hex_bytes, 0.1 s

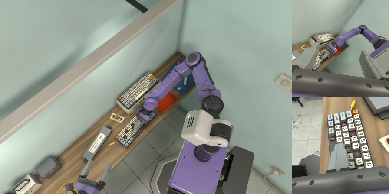R -94 1328 448, -47 68 -56, -76 0 65, 0. L -227 991 165, 34 14 93, 88 -41 -26, 94. Base. Camera 1376, -2 89 45, 100 3 0

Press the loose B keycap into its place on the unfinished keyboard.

7D17FE81F800800800FEC800800800800800800000800800800
